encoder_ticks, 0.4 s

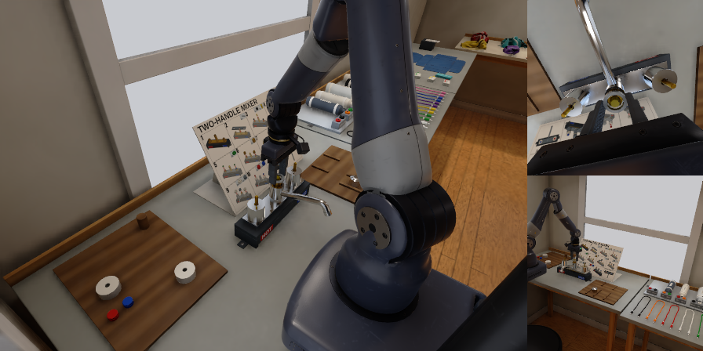R joints 28 36 105 0 39 -28, 397 -177 151, 0 0 -100, 0 100 0, 40. Torso joints 584. Base. Camera 56 388 655, 45 -65 -61, -81 -59 3
2364,2454,3239,2048,2497,1733,40,584,0,0,2048

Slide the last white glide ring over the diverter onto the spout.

2365,2463,3240,2048,2488,1732,30,584,0,0,2048
